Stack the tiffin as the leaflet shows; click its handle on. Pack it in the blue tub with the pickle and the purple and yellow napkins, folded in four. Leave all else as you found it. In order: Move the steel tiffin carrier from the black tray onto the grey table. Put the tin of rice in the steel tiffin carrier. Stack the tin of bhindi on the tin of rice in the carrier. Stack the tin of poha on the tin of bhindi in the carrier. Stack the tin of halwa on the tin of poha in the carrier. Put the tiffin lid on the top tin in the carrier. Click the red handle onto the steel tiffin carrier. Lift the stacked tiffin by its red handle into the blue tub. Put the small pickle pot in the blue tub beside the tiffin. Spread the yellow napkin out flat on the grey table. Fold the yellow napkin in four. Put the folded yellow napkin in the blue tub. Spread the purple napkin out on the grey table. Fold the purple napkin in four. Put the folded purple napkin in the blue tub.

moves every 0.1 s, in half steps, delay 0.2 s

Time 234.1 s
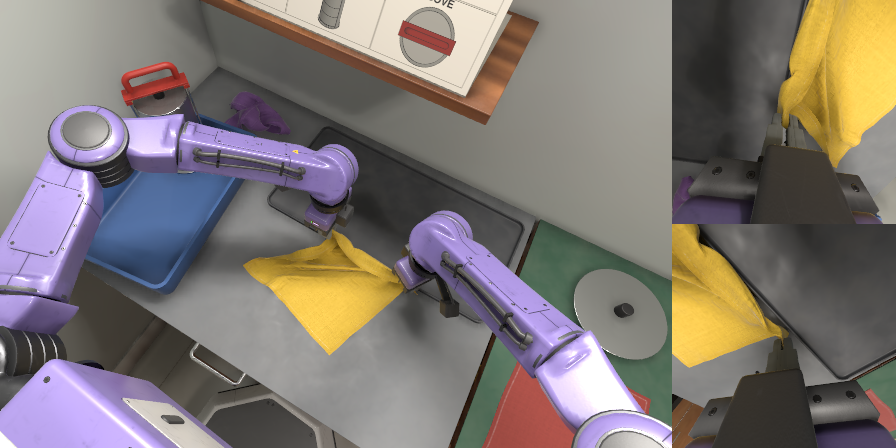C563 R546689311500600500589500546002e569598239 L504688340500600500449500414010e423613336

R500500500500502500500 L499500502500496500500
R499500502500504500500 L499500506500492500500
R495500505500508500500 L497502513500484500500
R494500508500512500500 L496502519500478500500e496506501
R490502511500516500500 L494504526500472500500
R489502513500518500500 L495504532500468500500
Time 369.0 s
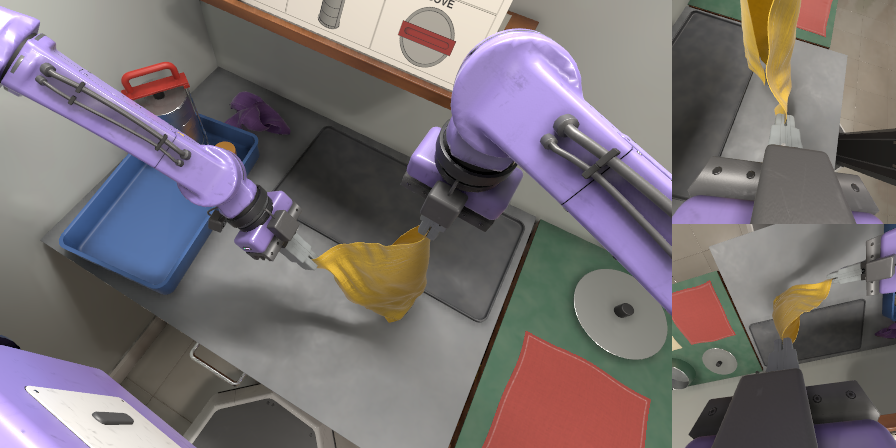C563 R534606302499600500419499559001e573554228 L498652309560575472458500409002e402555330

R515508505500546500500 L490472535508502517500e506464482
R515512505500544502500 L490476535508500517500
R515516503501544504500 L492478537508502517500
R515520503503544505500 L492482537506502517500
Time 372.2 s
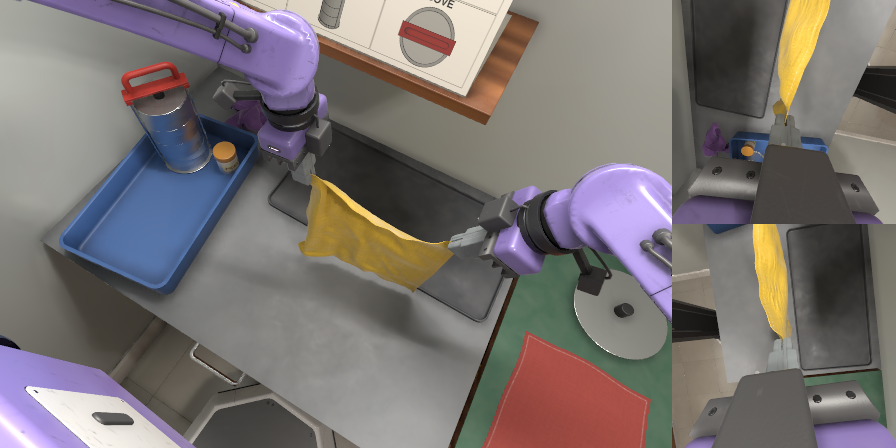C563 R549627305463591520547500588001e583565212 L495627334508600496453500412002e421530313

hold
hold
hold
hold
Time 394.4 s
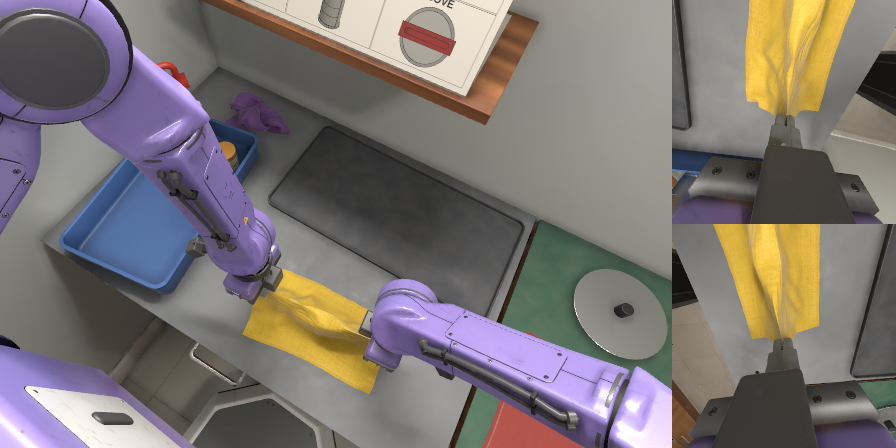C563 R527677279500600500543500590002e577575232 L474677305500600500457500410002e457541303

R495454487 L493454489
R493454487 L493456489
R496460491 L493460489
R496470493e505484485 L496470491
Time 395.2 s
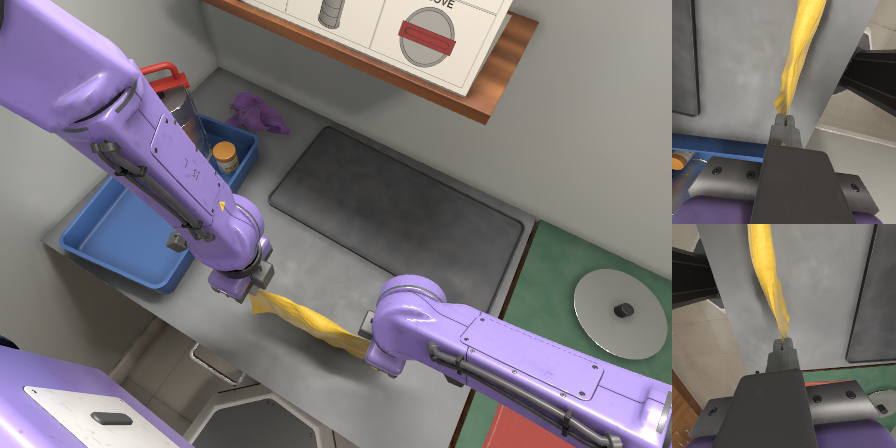C563 R526664276500600500543500590002e578566227 L472664302499600500457500410002e446530301

hold
hold
hold
hold
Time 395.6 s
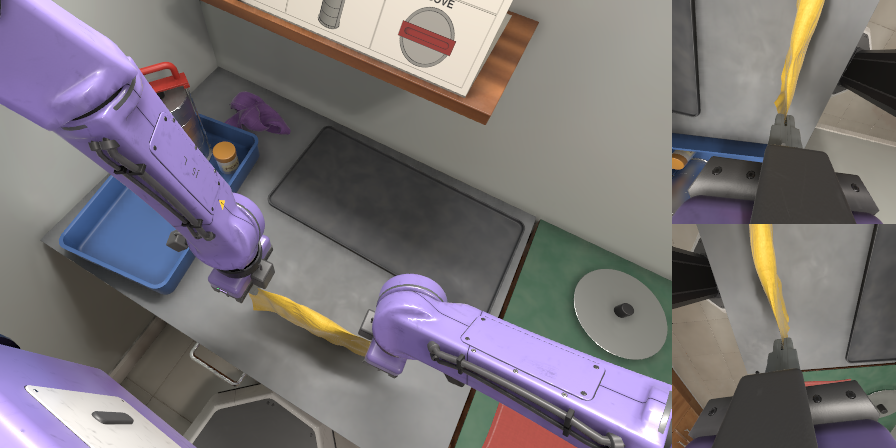C563 R526664276500600500543500590002e579566227 L472664302499600500457500410002e445530301

hold
hold
hold
hold
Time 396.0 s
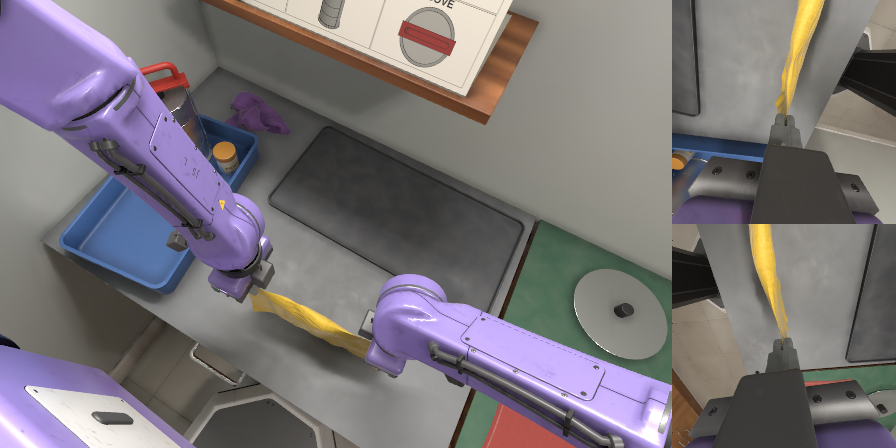C563 R526664276500600500543500590002e579566227 L472664302499600500457500410002e445530301

hold
R504506507496500501500 L504508507496500501500
R510514516495500503500 L510516516494500501500
R517524529491500504500 L517524529490500502500
R522528540487500507500 L522528540489500505500
R526528547487500507500 L525528545487500505500
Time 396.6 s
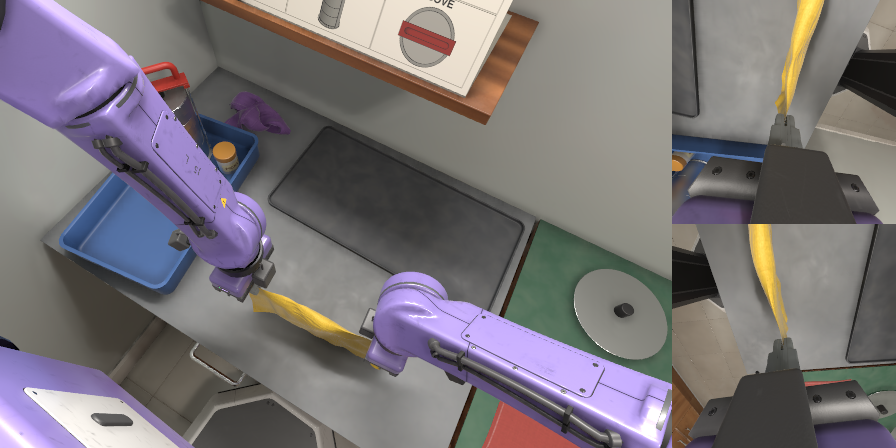C563 R526665277500600499543501590002e578567227 L472665302499600499457499410002e445531304

R526526549487500507500 L526526549487500507500
R526526547487500505500e487534532 L526526547487500507500
R525528545487500505500 L524528548487500505500
R525532545489500505500 L523532546489500505500
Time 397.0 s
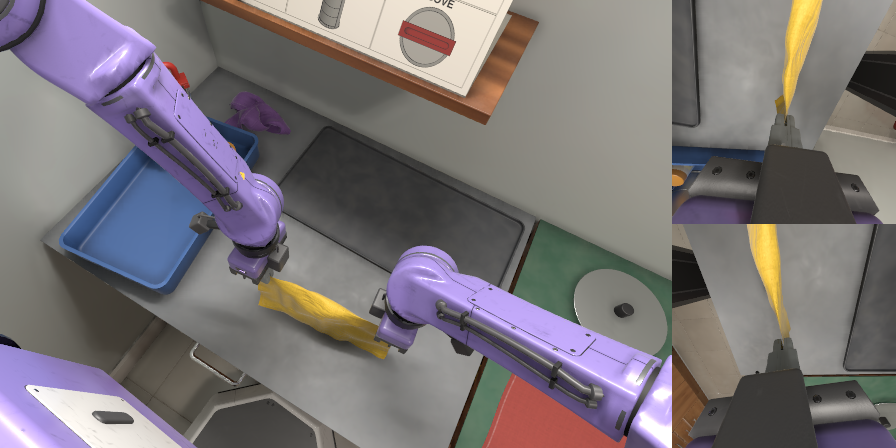C563 R530669283496600492543509590002e577571232 L476669309497600492457492410002e441540315

R523534546491500504500 L523536546489498505500
R523538544491500504500 L523538544491500504500
R522540542493500504500 L522540540491500504500
R521544538493500504500 L521544536493500504500
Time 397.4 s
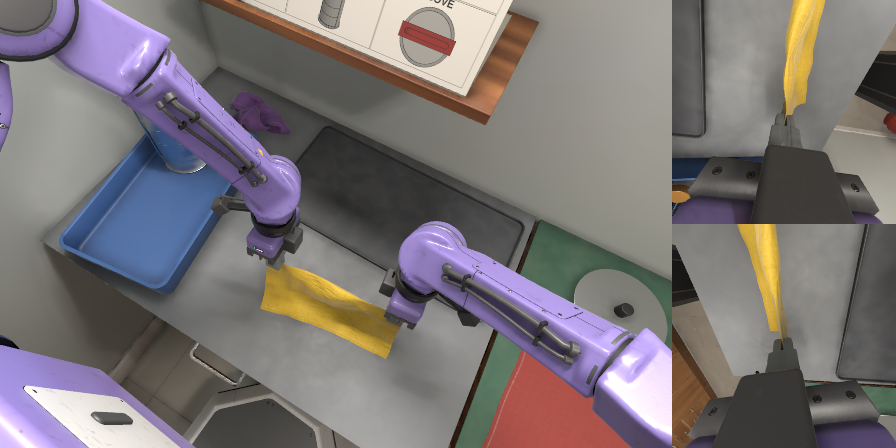C563 R535675292493598484542517589002e574577238 L480675318493599484458483411002e439550323

R520548534493500504500 L519548535493500504500
R518550533493500504500 L519550535495500503500
R518550533495500503500e472556527 L518550533494500501500
R516552531497500503500 L518552531494500501500
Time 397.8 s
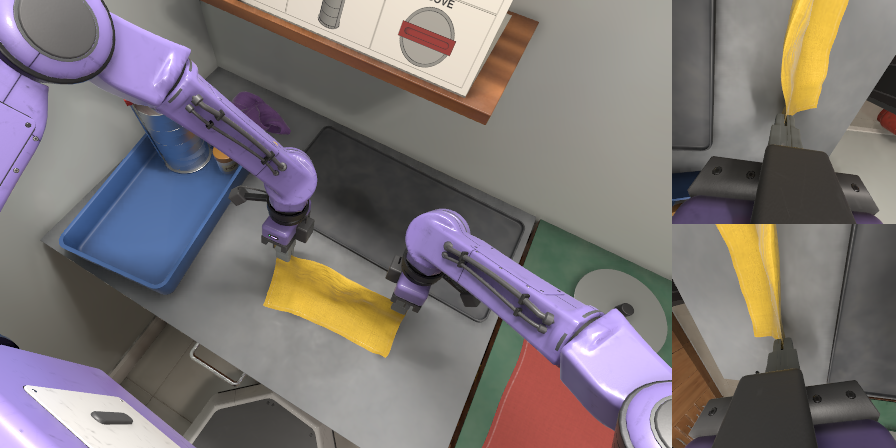C563 R538682298490597479542523588002e570584243 L484682324490597479458477412002e441560327

R515552527 L515554527
R514548523498500500500 L512548524496500501500
R511540520498500500500 L510540518
R505526513 L507524513
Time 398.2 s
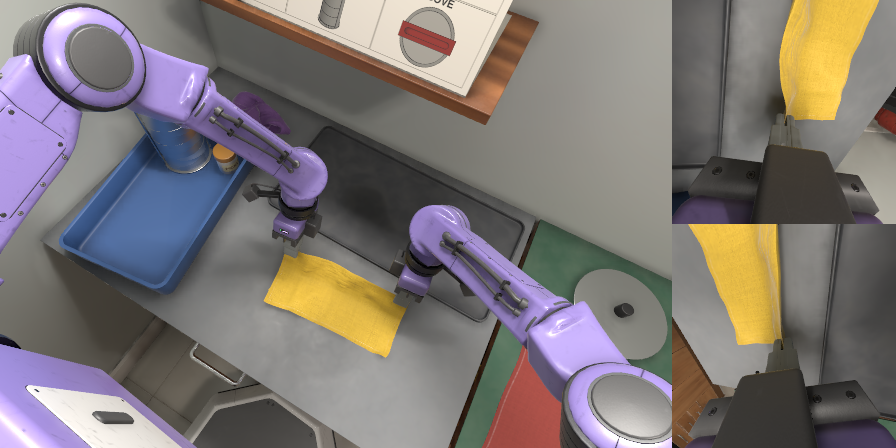C563 R541690304488596476541527587002e565593248 L487690329489596476459473413002e443572329

L503512505
hold
hold
hold
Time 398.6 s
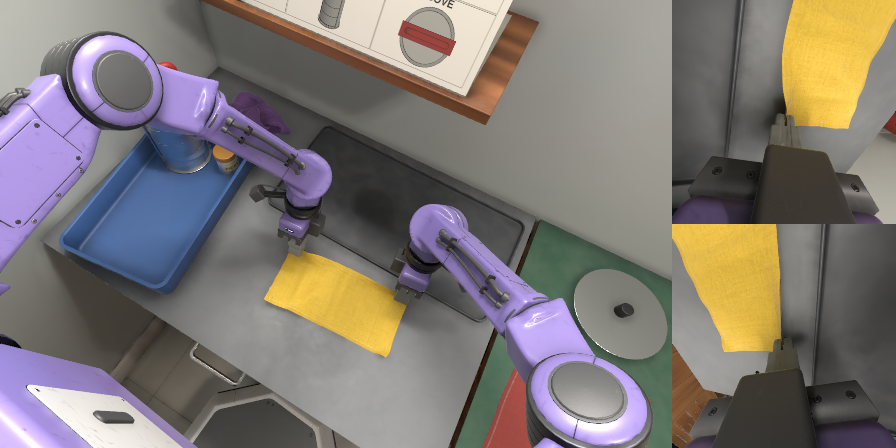C563 R542696306488596475541528587002e561598250 L488696332489596475459472413002e444578329

L500498500500500500518
L500498502
L500496502
L500492502500500500504
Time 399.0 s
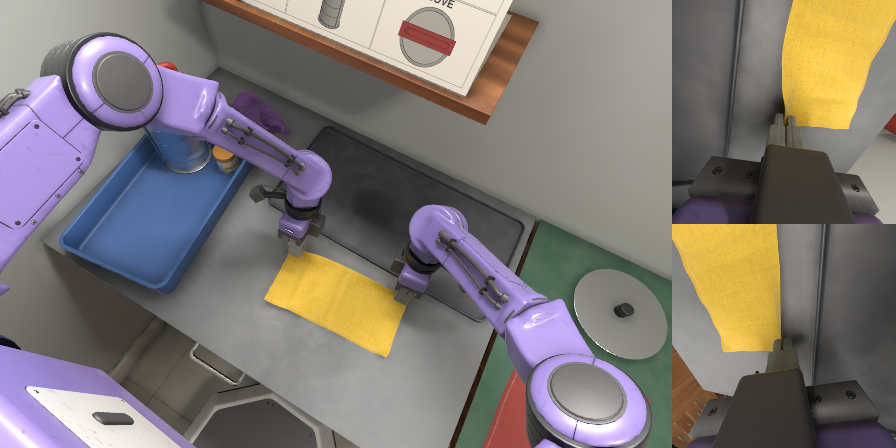C563 R542696306488596475541527587002e561598250 L488696332489596475459473413019e444578329

L501484504
L503474505
L504462509
L507454511500498500520
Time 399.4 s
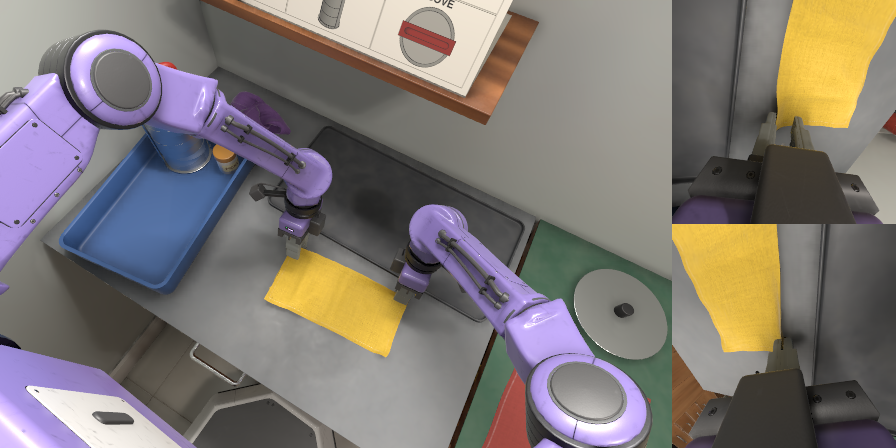C563 R542696306488596475541527587002e561598250 L488695332489596475459473413024e444577329

L501458506504488501500
L498468499508476500500e489460498
L493482489513464501500e495460495
L490490484515458501500e502456489
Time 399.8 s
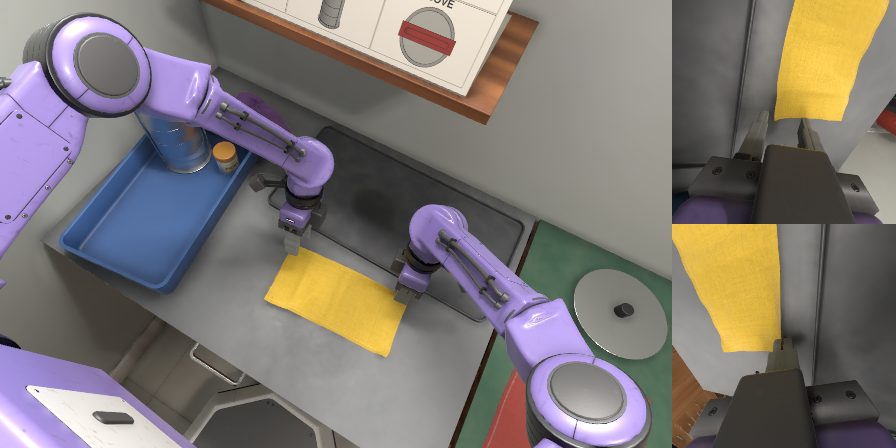C563 R542696306488596475541527587002e561598250 L489688334489596475460473412044e442572329

L490494482516456500500e510454483
L490494482516454500500
L490494482516454500500
L488494482516454500500
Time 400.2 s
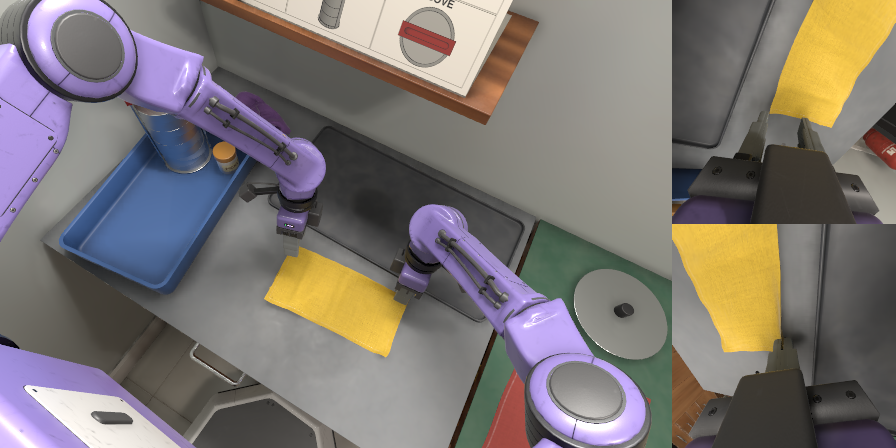C563 R542696306488596475541528587002e560598250 L488686332493598480477479405044e442565328

L486494483518454500500
L486494483518454500500
L488494482518454500500
L488496482516454498500
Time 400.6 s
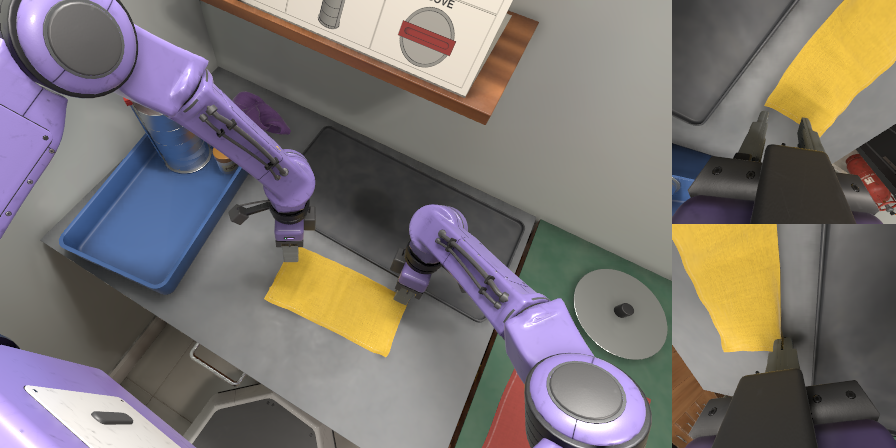C563 R542696306488596475541528587002e560598250 L486685329498599490506490401044e447557323

L490498482510452500500
L490502482504452499500
L494504483500452498500
L494506483497452497500
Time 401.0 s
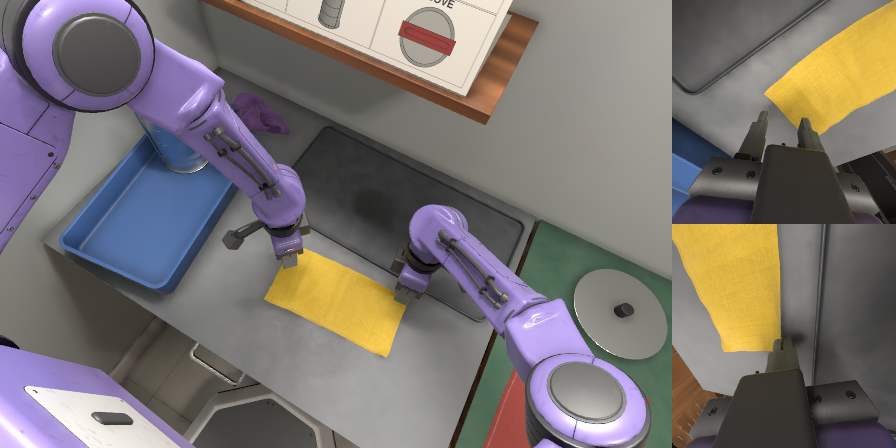C563 R542696306488596475541527587002e560598250 L484684326500600499533499406044e455551314

L494508483497452497500
L494508483497452497500
L494508483497452497500
L496506482497450497500
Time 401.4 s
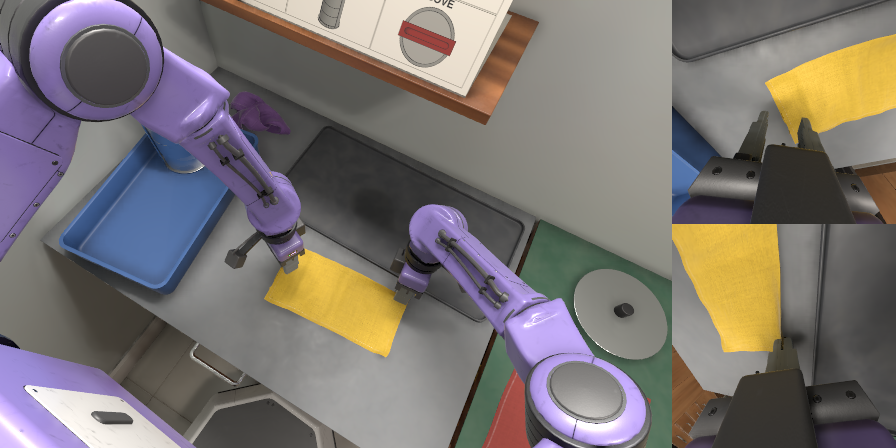C563 R542696306488596475541527587002e560598250 L483685323502600498558498418044e457551312

L496506482497450497500
L494506483497452497500
L494506485497458497500
L495506489497466497500
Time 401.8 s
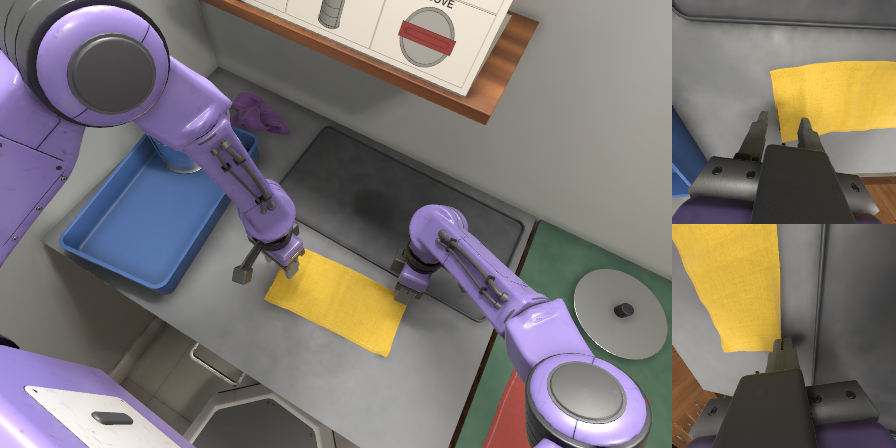C563 R542696306488596475541527587002e560598250 L482686320504600497578495438044e458551311

L498504492498478499500
hold
hold
hold
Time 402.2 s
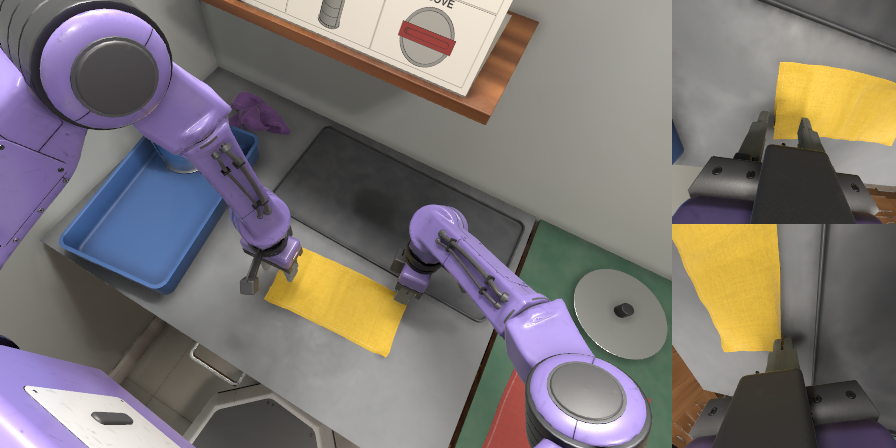C563 R542696306488596475541527587002e560598250 L481687318506600497589493456044e458551311

L500504500
L500508502
L501516504
L503522503500498500500
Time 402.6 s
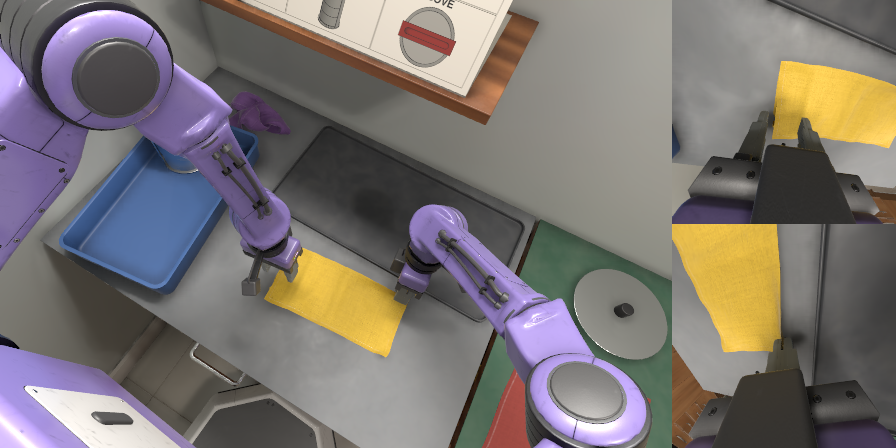C563 R542696306488596475541527587002e560598250 L481687318506600497590493457044e458551311

L505530505
L508534506
L506536507500498502500
L506532507
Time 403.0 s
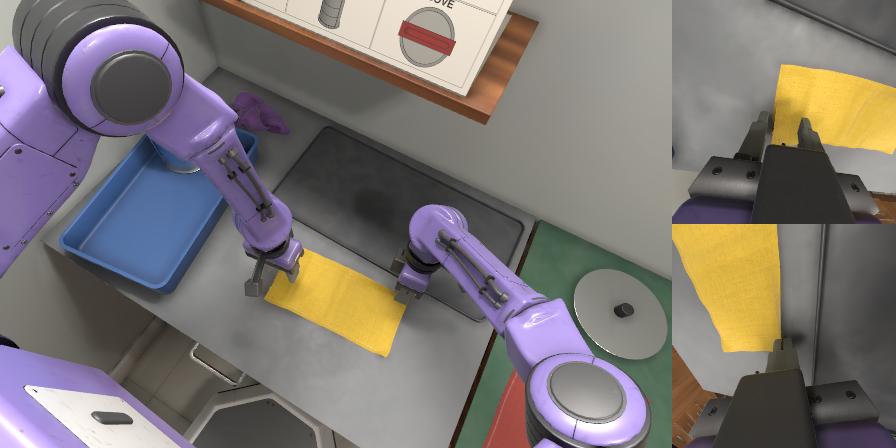C563 R542696306488596475541527587002e561598250 L482691319506600497591493458044e459554311

L503524505
L502518501502498500500
hold
L500504500
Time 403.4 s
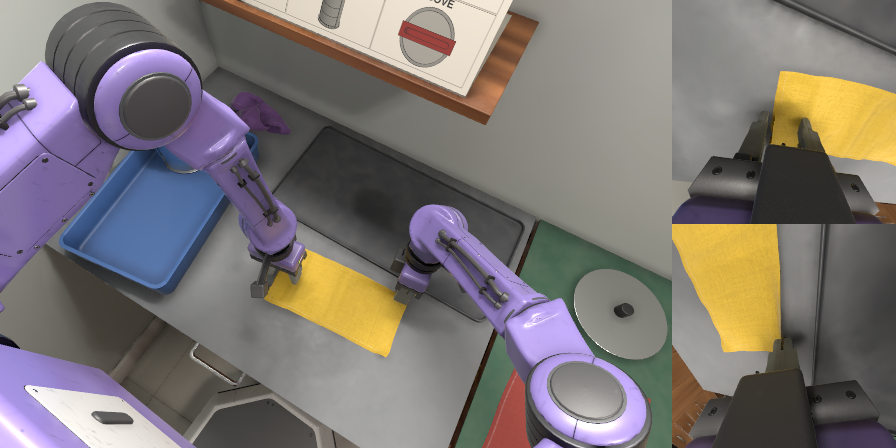C563 R542696306488596475541527587002e561598250 L483697320505600497591494459044e461560312

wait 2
L500500500
L500502500
L500504500
L500506500
L500506500
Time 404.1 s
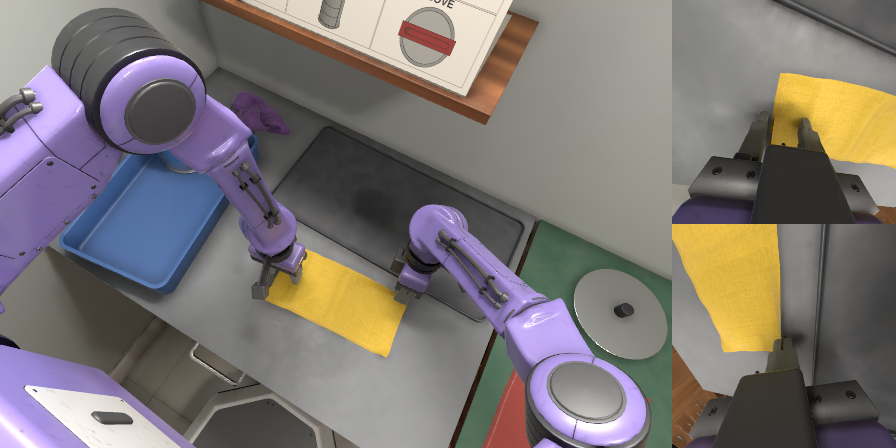C563 R542696306488596475541527587002e560598250 L483697320506600498591494459044e462561312

L500506500
L500506500
hold
hold
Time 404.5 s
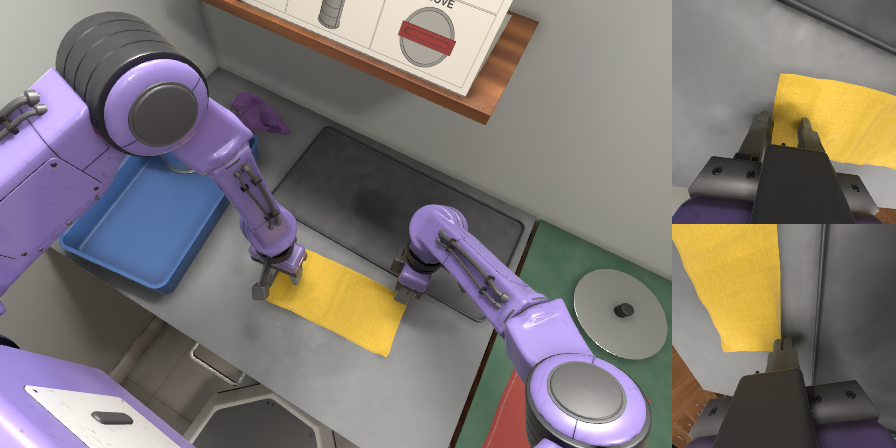C563 R542696306488596475541527587002e560598250 L483698320506600498591494459044e462562312

hold
L500504500
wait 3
L502504500500500500494
L505504497
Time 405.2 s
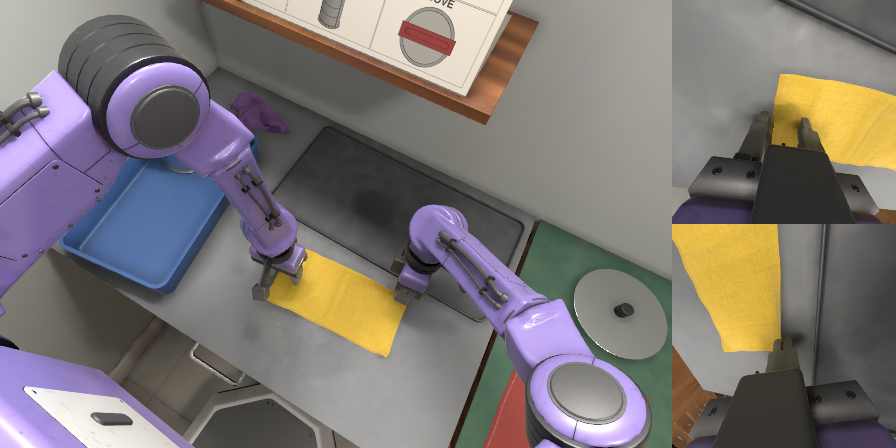C563 R542696306488596475541527587002e560598250 L483699320506600498591494459044e463562312

L509504496500500498494
L511502495
R502500500 L513502493500500498493
L515504492
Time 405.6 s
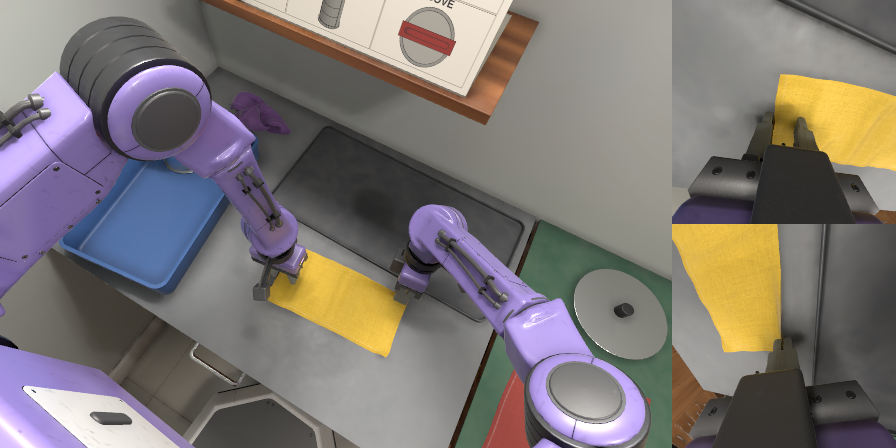C563 R542696306488596475541527587002e560598250 L483699320505600498591495459033e463562312

L511504495500500498493
L511502495
L511502495498500499493
L511504495
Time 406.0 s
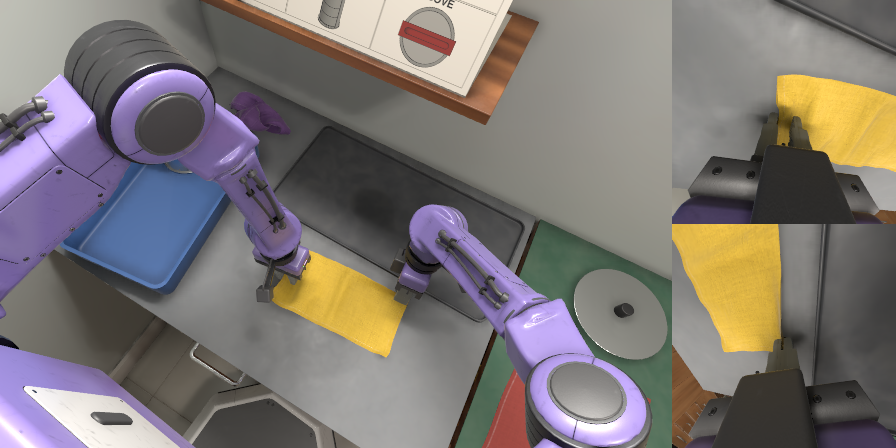C563 R542696306488596475541527587002e561598250 L485699319505600498591494459020e464563311

L509504496500500500495
L507504496
L507504496500500500497
L505504497
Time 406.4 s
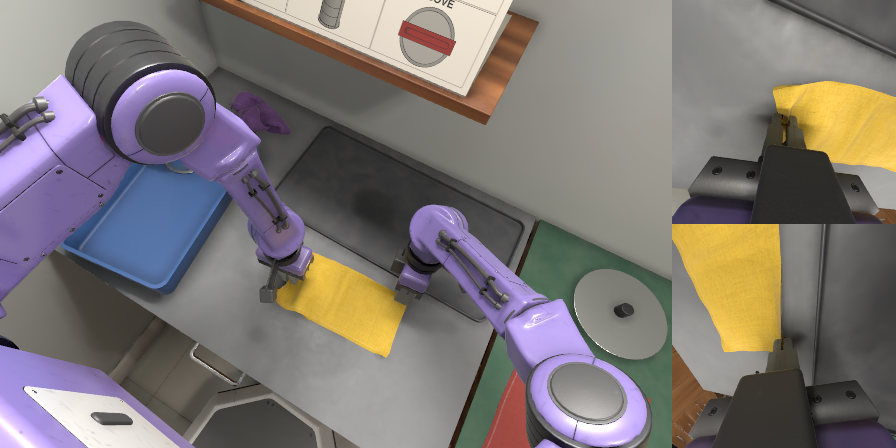C563 R542696306488596475541527587002e561598250 L486699318506600497591493459009e464563311

L505504497500500500497
L505504497
hold
L504504499
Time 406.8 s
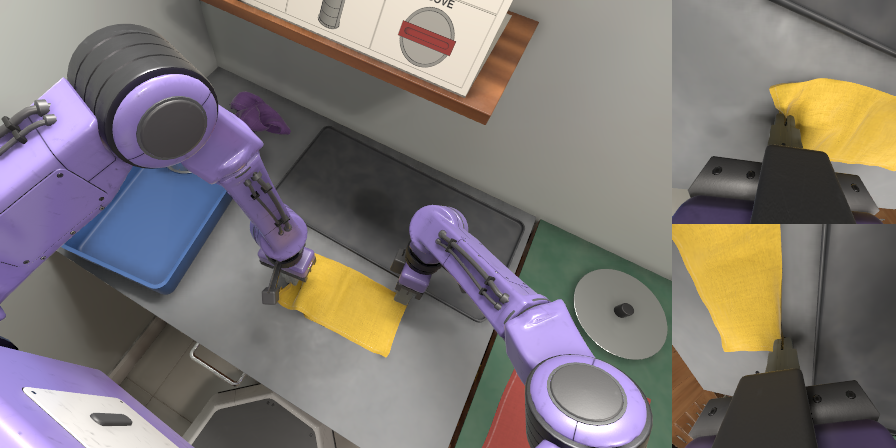C563 R542696306488596475541527587002e561598250 L487699318506600497591493459003e465563310

L504504499
hold
hold
hold
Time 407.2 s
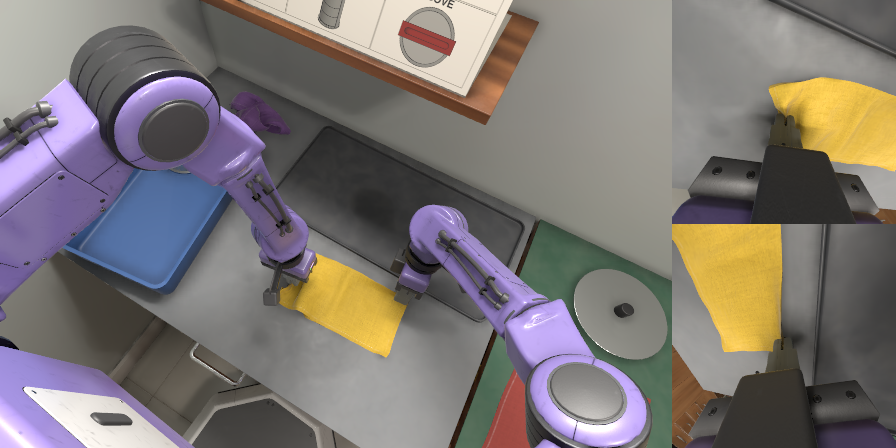C563 R542696306488596475541527587002e561598250 L488699317506600498591494459003e465563310

L500494500
L500488500499500502500
L500478500
L502472500501500504500
L505466497501502506500
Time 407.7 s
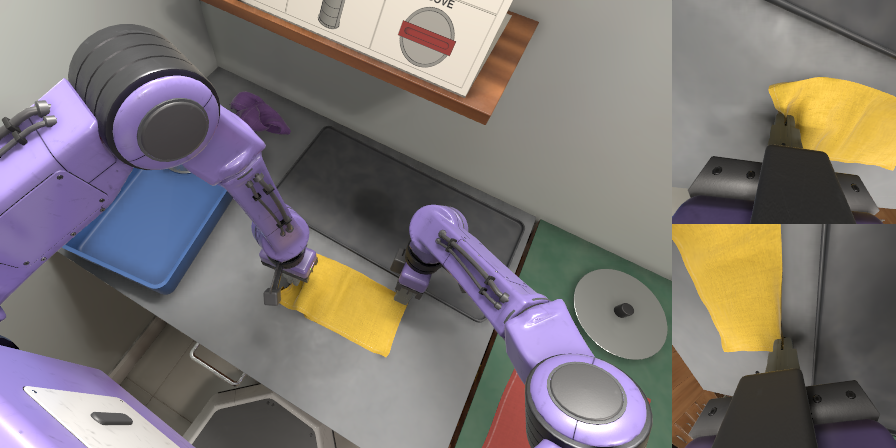C563 R542696306488596475541527587002e561598250 L488698317506600498591493459002e465562309

L509464494
L511464493501500506500
L511466495503500505500
L511470495503500505500
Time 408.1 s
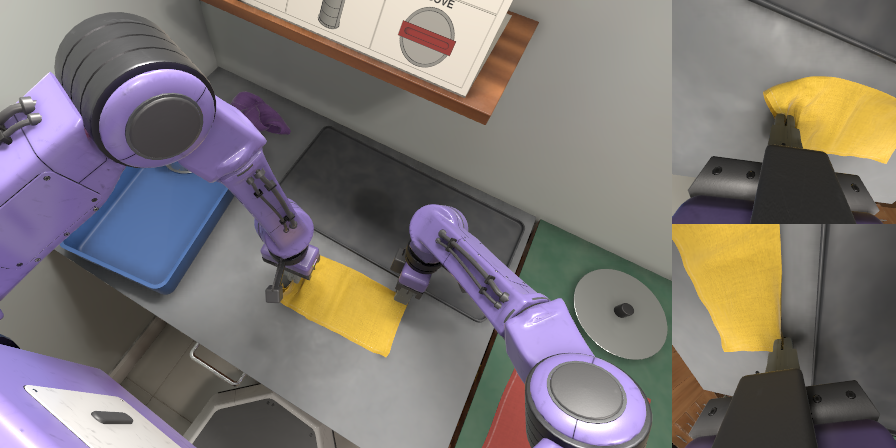C563 R542696306488596475541527587002e561598250 L489693317503600498591496459002e466558306

L509474496
L505484497501500504500
hold
hold
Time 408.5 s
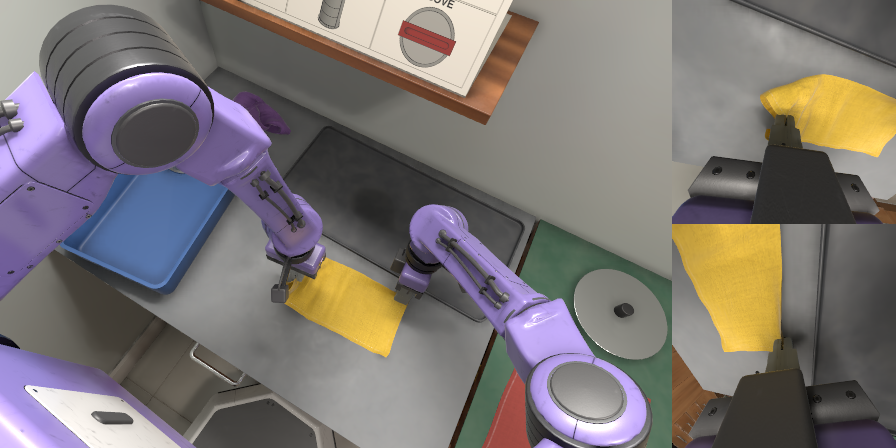C563 R542696306488596475541527587002e561598250 L491688316501600500591499459002e467553302

hold
hold
hold
R500498500500500500518 L503492497
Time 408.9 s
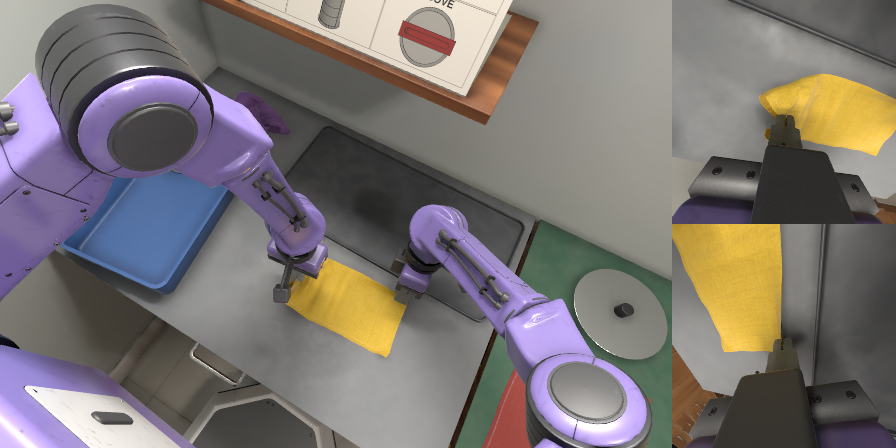C563 R542696306488596475541527587002e561598250 L491687316500600500591500459002e467553301

L507486496
R500496502 L515476492
R500492502500500500505 L519470491
R504484501 L522464489e490474492
R509476502 L522462489e486474495
